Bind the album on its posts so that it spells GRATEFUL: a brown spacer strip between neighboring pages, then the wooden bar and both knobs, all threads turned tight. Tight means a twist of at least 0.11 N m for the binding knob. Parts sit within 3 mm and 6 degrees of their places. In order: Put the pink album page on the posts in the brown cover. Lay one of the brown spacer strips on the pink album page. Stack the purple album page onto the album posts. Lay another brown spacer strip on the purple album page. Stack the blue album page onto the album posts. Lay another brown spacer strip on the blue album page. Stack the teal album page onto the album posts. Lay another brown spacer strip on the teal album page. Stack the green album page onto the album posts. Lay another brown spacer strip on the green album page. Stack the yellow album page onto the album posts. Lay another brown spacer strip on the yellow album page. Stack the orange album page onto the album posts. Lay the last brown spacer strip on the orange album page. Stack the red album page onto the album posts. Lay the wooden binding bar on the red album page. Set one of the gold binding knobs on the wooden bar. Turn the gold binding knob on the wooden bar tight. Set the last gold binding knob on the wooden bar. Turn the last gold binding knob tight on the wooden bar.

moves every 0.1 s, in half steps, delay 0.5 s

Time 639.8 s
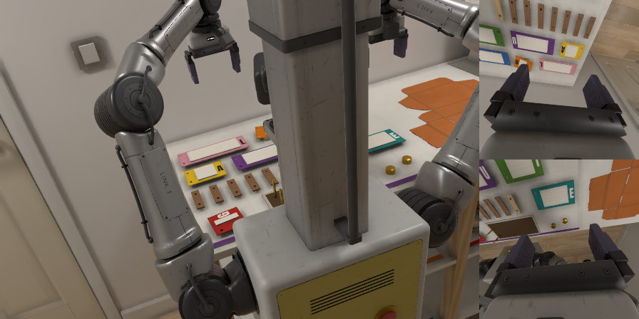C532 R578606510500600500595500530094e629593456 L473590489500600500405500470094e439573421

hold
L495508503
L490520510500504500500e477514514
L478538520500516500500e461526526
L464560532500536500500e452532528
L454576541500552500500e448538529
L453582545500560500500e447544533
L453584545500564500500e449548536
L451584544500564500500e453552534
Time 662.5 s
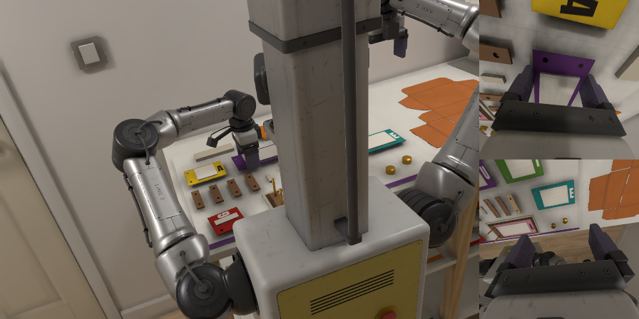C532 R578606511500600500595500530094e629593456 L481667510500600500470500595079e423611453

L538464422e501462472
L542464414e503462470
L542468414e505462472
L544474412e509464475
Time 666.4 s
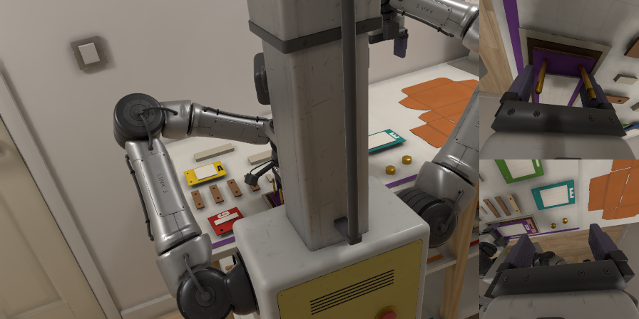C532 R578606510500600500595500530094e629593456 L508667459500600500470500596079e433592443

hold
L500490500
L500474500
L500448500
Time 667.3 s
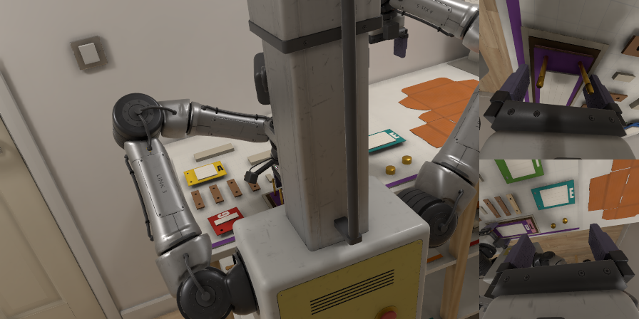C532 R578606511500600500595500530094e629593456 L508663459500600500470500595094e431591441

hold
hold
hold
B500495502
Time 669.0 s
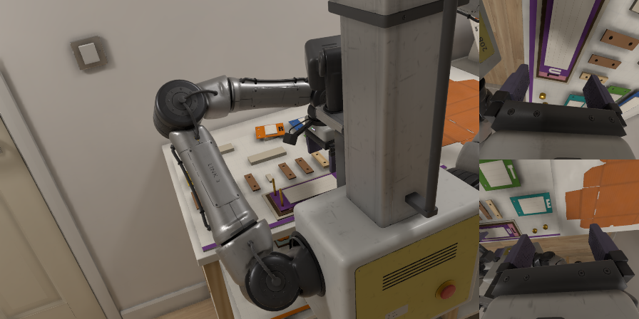C532 R604606526500600500593500538094e662593479 L538647469500600500462500593094e466587441

B493454515
B494462513
B494471510
B496481506
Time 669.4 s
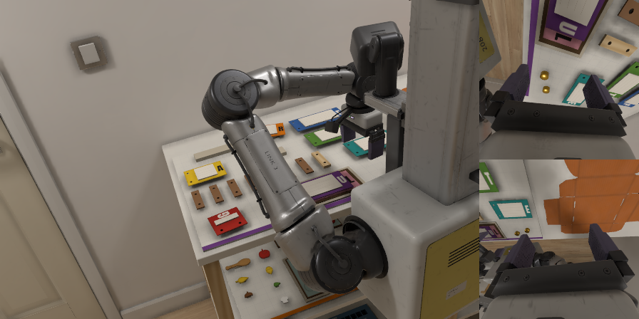C532 R623606538500600500590500544094e684593493 L562647477500600500457500590094e491587443

B499491503
hold
hold
hold
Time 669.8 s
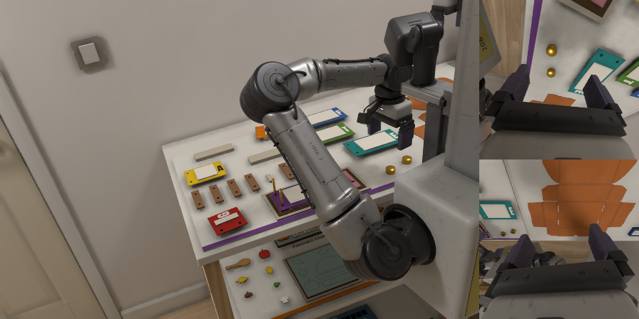C532 R636606546500600500588500548094e697593502 L577647482500600500453500588094e507587444

hold
hold
hold
hold
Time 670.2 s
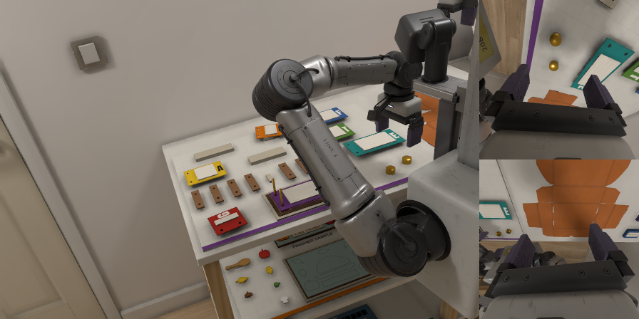C532 R638606547500600500587500548094e699593504 L580647482500600500452500588094e509587445

hold
L500500500
hold
L490500500
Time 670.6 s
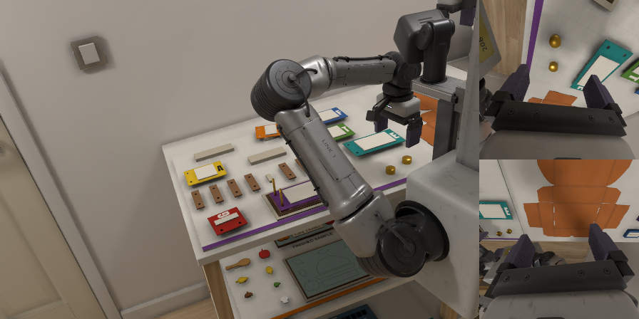C532 R638606547500600500588500548094e699593504 L580647482500600500452500588094e508587445

L472502499
L443502500500502500500
L414502501500504500500e433522466
L398504500500506500500e425528454
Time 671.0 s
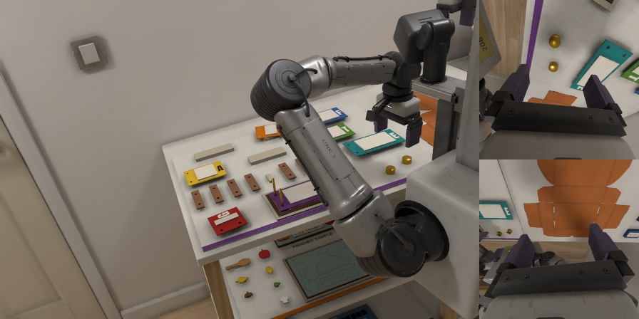C532 R638606547500600500588500548094e699593504 L580647482500600500452500588094e509587445

L392506499500508500500e422534449
L392504501500508500500e426538450
L390504501500506502500e432540447
L390504501500506502500e438542446
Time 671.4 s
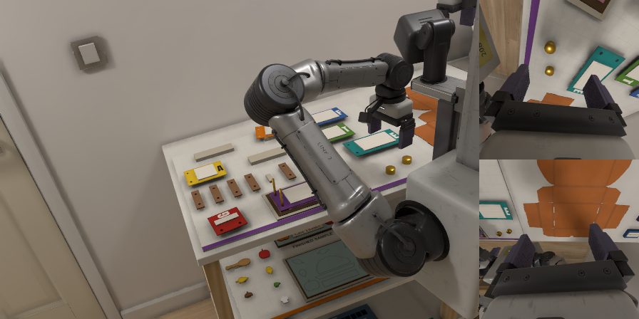C532 R638606547500600500588500548094e699593504 L571648482500600500453500588094e499590440

L390504501500508502500e444542447
L390504501500508500500e451542446
L390504501500506500500e458540450
L390502501500506502500e462538451
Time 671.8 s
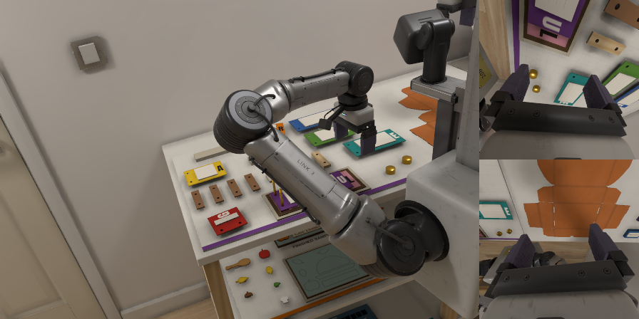C532 R638606547500600500588500548094e699593504 L547648482501600500458500591094e482599428

L392502501500508502500e467536456
L392504503500508500500e473536461
L392506503500508500500e478532464
L404518501500506502500
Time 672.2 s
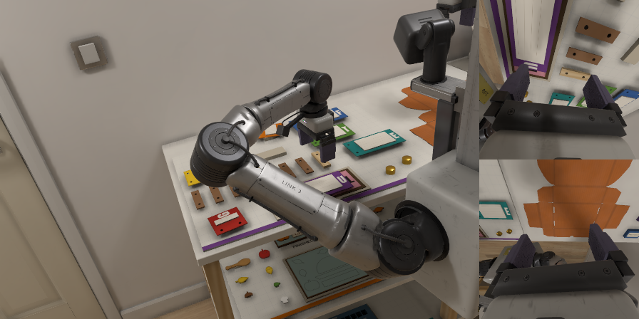C532 R638606547500600500588500548094e699593504 L523650482501600500463500593094e471608416

L425538501
L451540501
L473530501
L487520502
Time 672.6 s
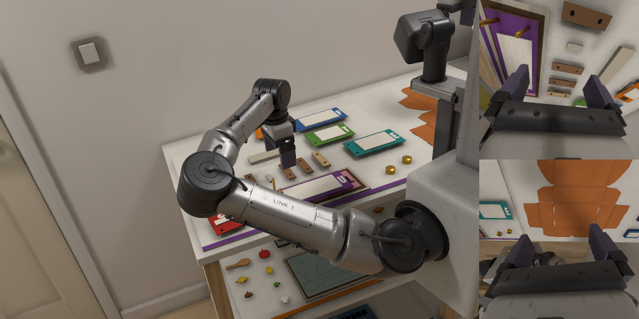C532 R638606547500600500588500548094e699593504 L498650482501600500468500595094e465616407

L496514501500502500500
L500510500
hold
L500502500
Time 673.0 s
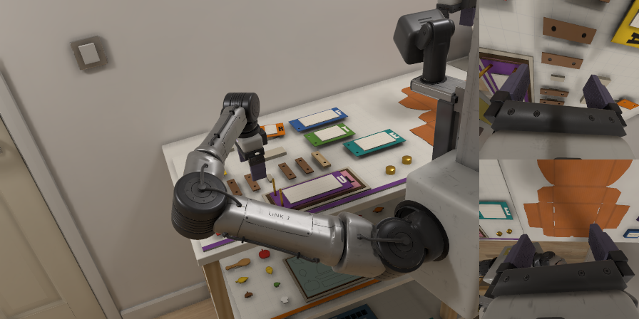C532 R638606547500600500588500548094e699593504 L484657481500600500470501595094e462622403

hold
hold
L502516500
L502530500
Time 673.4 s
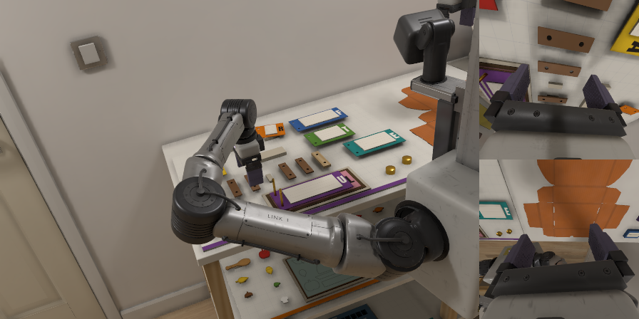C532 R638606547500600500588500548094e699593504 L483660481500600500471500596094e461623403

L500532500
L500526500
L500514500
L500504500502500500500
hold
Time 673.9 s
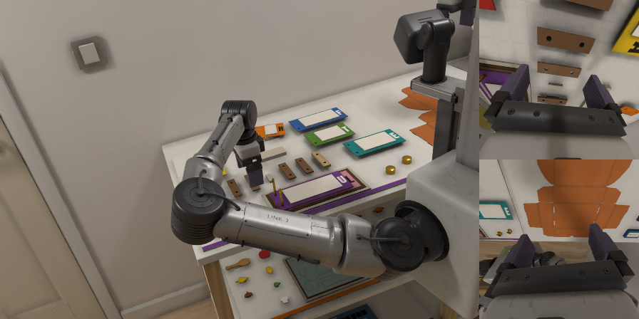C532 R638606547500600500588500548094e699593504 L483663481500600499471501596094e461625403

L500500500500500500479
hold
hold
hold
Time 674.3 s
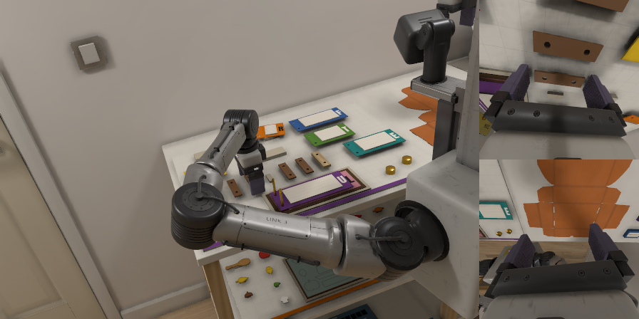C532 R638606547500600500588500548094e699593504 L483667481500600500471500596094e460627403

hold
hold
L500492500
L500476500e505484497
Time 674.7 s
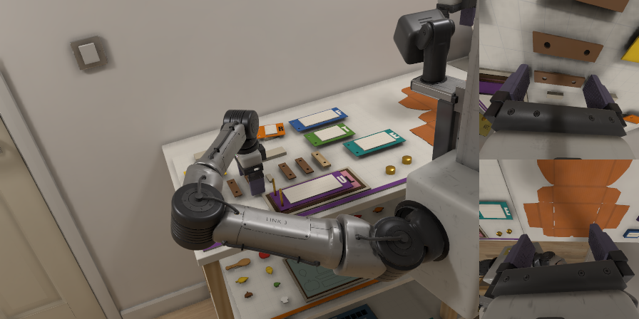C532 R638606547500600500588500548094e699593504 L483667481500600500471500596086e460627403

L500452498500500500490
L503428496
L513428482
L527448460
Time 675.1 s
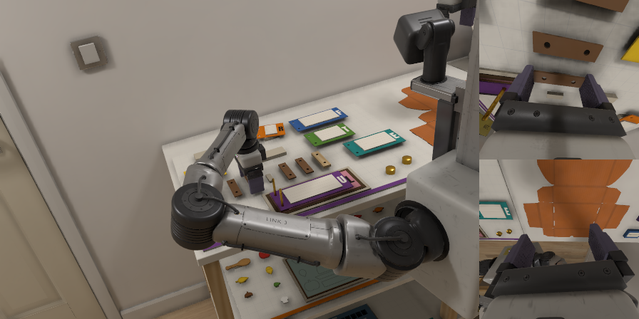C532 R638606547500600500588500548094e699593504 L483667481500600500471500596079e460626403

L540472436e500492455
L551490418e498498443
L553498418e497506447
L545502433e498508457
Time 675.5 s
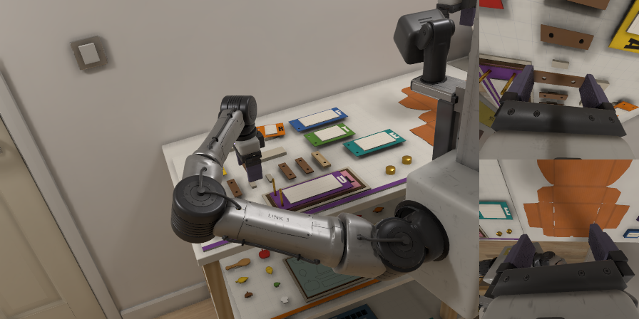C532 R638606547500600500588500548094e699593504 L484654480500600500471500596079e462621402

L531502453
L519500471
L511502486
L505506495
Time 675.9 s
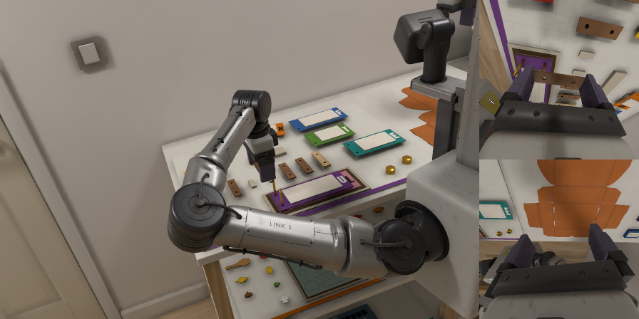C532 R638606547500600500588500548094e699593504 L495650464500600500471499596079e462621391

L500506500
L500504500
L500504500
hold
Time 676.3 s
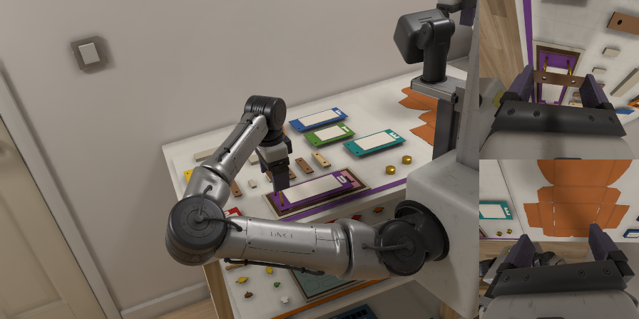C532 R638606547500600500588500548094e699593504 L500650457500600500471500596079e462622387

L500502500
hold
hold
hold
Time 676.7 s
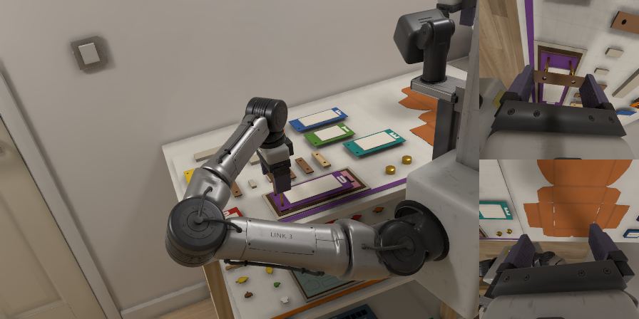C532 R638606547500600500588500548094e699593504 L500651457500600500471500596079e462622386

L500506502
L498510502
L498510500
L500512500
L500524500
L500536500
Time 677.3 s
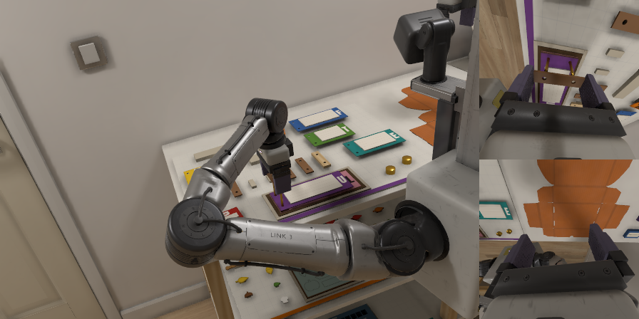C532 R638606547500600500588500548094e699593504 L500652457500600500471500596079e461623387

L500544500
L500546500
L500536500
L500522500
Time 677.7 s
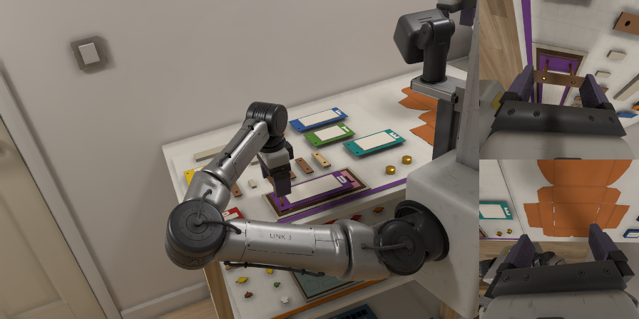C532 R638606547500600500588500548094e699593504 L500655457500600500471500596079e461624386

L500510500
hold
hold
L500500500
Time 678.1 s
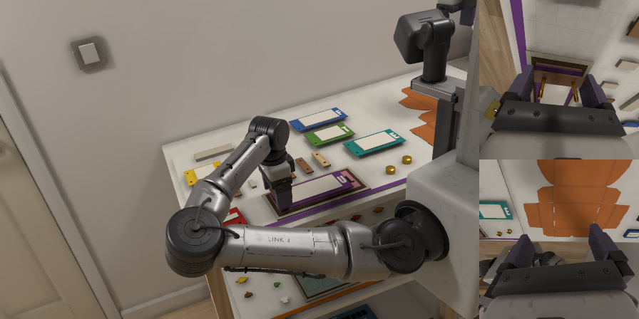C532 R638606547500600500588500548094e699593504 L500665457500600500471500596079e460628386

L500500500500500500515
hold
hold
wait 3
L500498500
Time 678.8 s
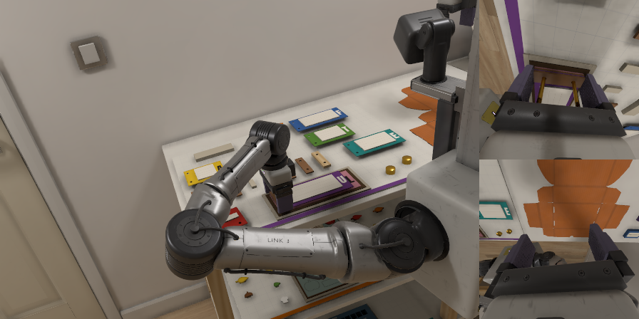C532 R638606547500600500588500548094e699593504 L500666457500600500471500596079e459629386

L500486500e504488499
L500470500e506480499
L501446504
L504432513
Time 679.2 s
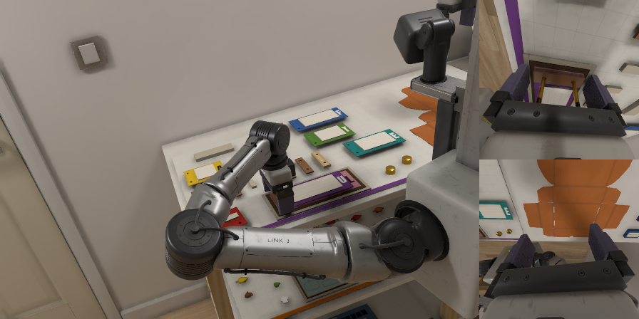C532 R638606547500600500588500548094e699593504 L500666457500600500471500596094e459629386

L510444534
L516464558
L522484579
L526498594e525462588
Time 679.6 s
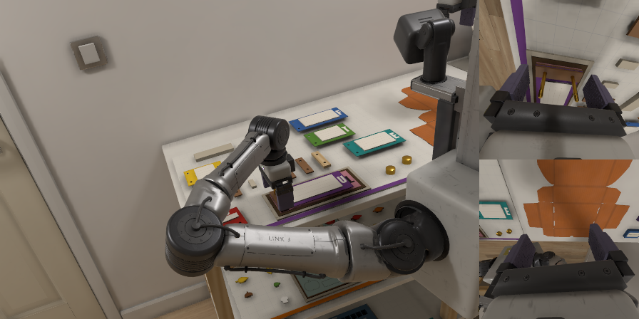C532 R638606547500600500587500548094e699593504 L500659457500600500471500596094e460625386

L527506598
L529508599
L529510599
L529512599
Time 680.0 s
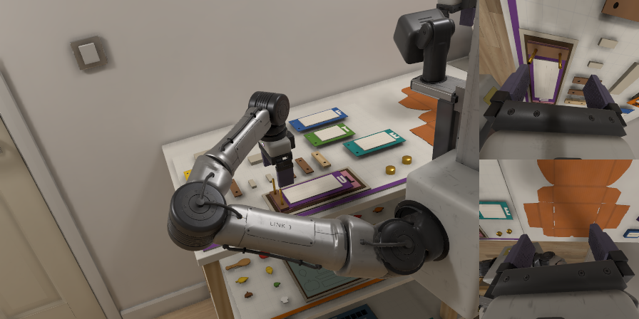C532 R638606547500600500588500548094e699593504 L503650469500600500471500596094e463617399

L527514598e541492589
L527514598e546494585
L527512598e548502586
L527512598e552508584
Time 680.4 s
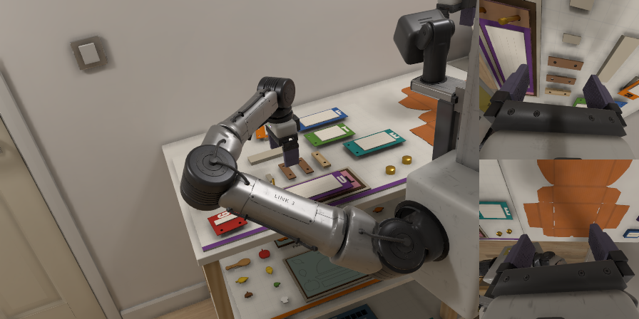C532 R638606547500600500588500548094e699593504 L509652490500600499471501596094e470612419

L527512600e556512583
L527512600e563516582
L529512599e569518579
L528512596
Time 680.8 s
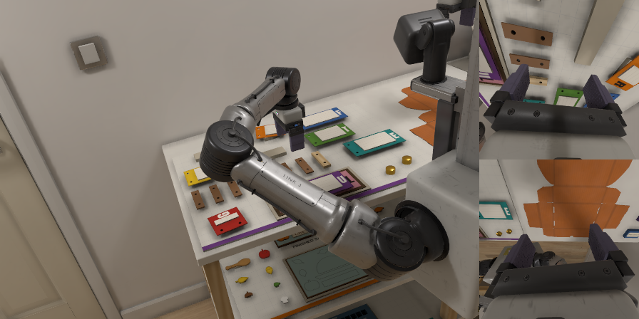C532 R638606547500600500588500548094e699593504 L515655515500600499471501596094e479612439

L525512588
L519510575
L513506553
L507504532
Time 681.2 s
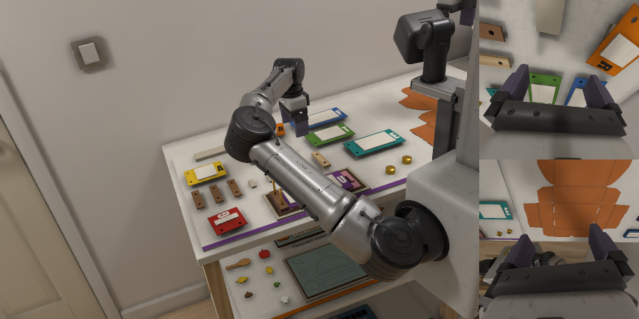C532 R638606547500600500588500548094e699593504 L521657534500600499471501596094e493615458

L501506514
L500510502
L498508500
L498504500
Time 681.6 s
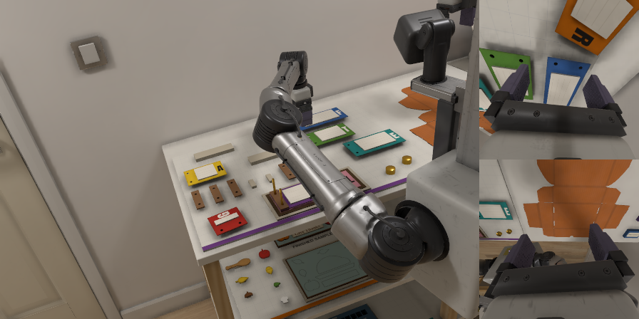C532 R638606547500600500588500548094e699593504 L525659550501600499471501596094e507621471

hold
hold
L513512504
L523524508
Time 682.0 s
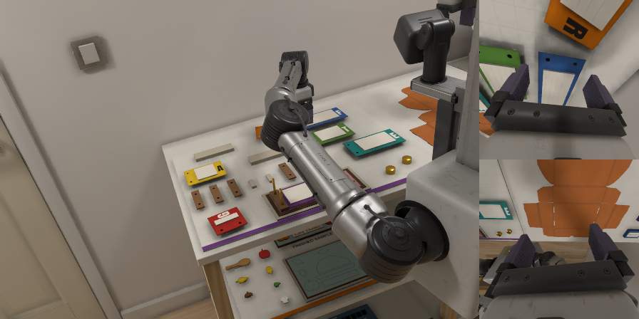C532 R638606547500600500588500548094e699593504 L525660552500600500471500596094e509622472

L519530507
L509528504
L504518501
L500506500
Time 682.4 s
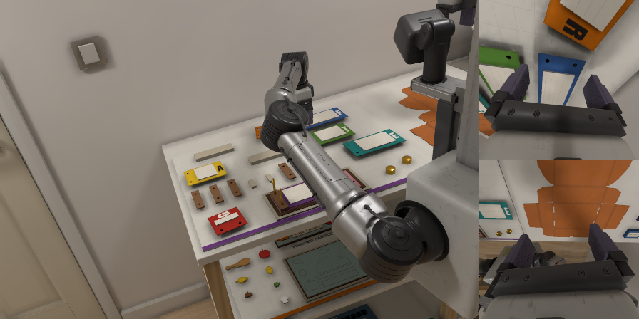C532 R638606547500600500588500548094e699593504 L526661552500600500471500596094e509623473

hold
L500500500500500500480
hold
hold
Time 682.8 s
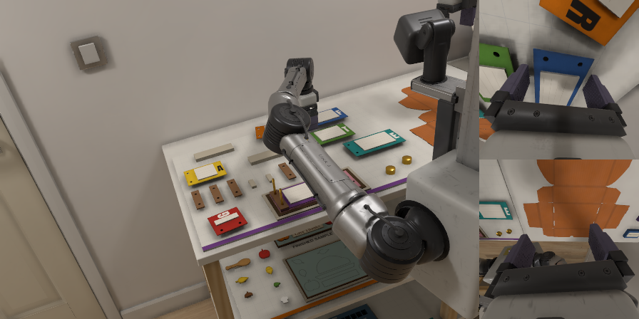C532 R638606547500600500588500548094e699593504 L529667553500600500471500596094e510626474

hold
hold
hold
L500496500e504490499
L500484498500500500492
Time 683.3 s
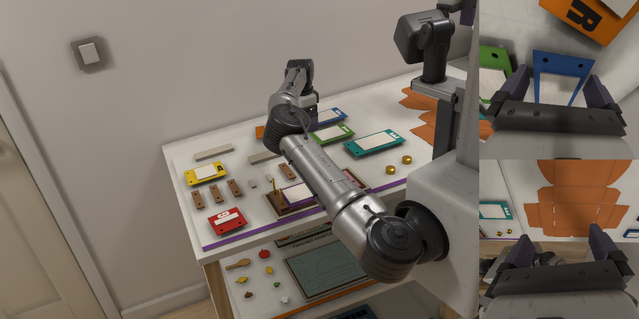C532 R638606547500600500588500548094e699593504 L529667553500600500471500596081e510626474

L499472494
L492472474
L485474449
L479478423
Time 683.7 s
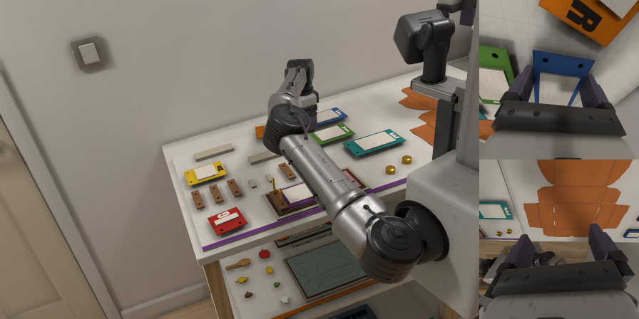C532 R638606547500600500588500548094e699593504 L529667553500600500471500596079e510625474

L476482404e420464427
L476484396e423466419
L476486396e429474418
L476486398e436480417
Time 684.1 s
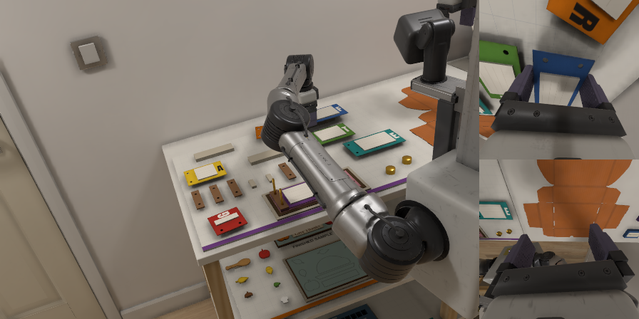C532 R638606547500600500588500548094e699593504 L528662550500600500471500596079e505620469

L474484398e442484416
L474484398e446488415
L476484396e450492414
L476484396e455496413
